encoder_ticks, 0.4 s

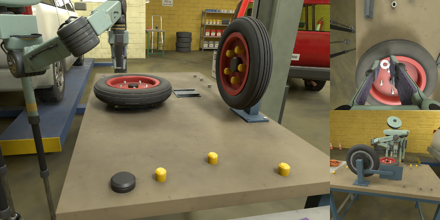R joints 33 107 -63 119 -61 103 -23, 535 191 153, -1 1 -100, 89 45 0, 24. Torso joints 619. Base. Camera 885 -872 357, -12 93 -35, 99 14 3
2420,3263,1330,3402,1352,3224,1788,24,619,0,0,2048

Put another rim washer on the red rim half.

2500,3241,1283,3410,1305,3202,1668,19,617,0,0,2048
